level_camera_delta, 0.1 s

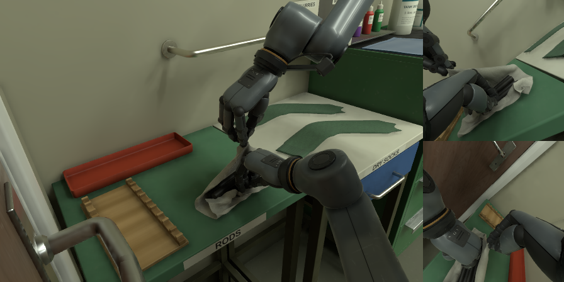R 45 275 510, -10 99 14, -83 -1 -56, 0, tips 15 43 123, 24 50 125, 6 48 125, -13 48 121. L 65 403 530, -31 88 36, 57 48 -67, 0, tips 15 -48 122, 24 -53 125, 6 -51 125, -13 -47 121. Camera 425, -3 48 88, 100 7 0

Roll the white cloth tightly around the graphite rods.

R500500500t508535481i498477488m500489494r499500500 L500500500t507471483i498521490m500511494r500500500
